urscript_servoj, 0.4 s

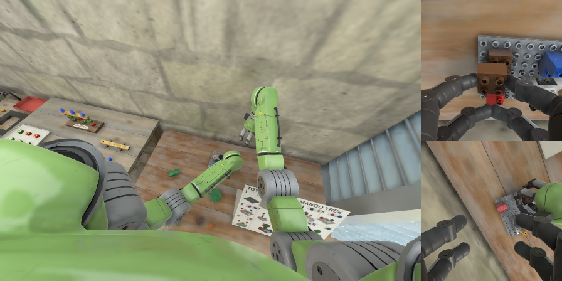R joints -15 6 62 45 119 149 -20, 546 -71 285, 0 0 -100, -90 44 0, 54, tips 19 -35 147, 18 35 147, -18 35 147, -18 -35 146. L joints -35 -17 44 61 13 -85 -30, 465 -16 71, 34 -1 -94, 4 100 1, 25, tips 18 20 146, 18 -21 146, -18 -5 141, -18 5 141. Torso joints 781. Base. Camera 101 16 894, 51 14 -85, 25 -97 0
servoj([-0.2660, 0.1000, 1.0883, 0.7879, 2.0794, 2.6025, -0.3438]) # right
rq_move(147) # right
set_thumb([0.019, -0.035, 0.147]) # right
set_index([0.018, 0.035, 0.147]) # right
set_middle([-0.018, 0.035, 0.147]) # right
set_ring([-0.018, -0.035, 0.146]) # right
servoj([-0.6186, -0.2920, 0.7613, 1.0720, 0.2242, -1.4834, -0.5264]) # left
rq_move(205) # left
set_thumb([0.018, 0.020, 0.146]) # left
set_index([0.018, -0.021, 0.146]) # left
set_middle([-0.018, -0.005, 0.141]) # left
set_ring([-0.018, 0.005, 0.141]) # left
set_torso([0.781])
set_base([0.000, 0.000, 0.0000])

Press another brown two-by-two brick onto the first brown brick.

rq_move(146) # right
set_thumb([0.019, -0.035, 0.146]) # right
servoj([-0.5882, -0.3005, 0.7486, 1.0752, 0.2260, -1.4527, -0.5842]) # left
rq_move(235) # left
set_thumb([0.018, -0.008, 0.133]) # left
set_index([0.018, 0.018, 0.125]) # left
set_middle([-0.018, 0.016, 0.128]) # left
set_ring([-0.018, -0.016, 0.128]) # left
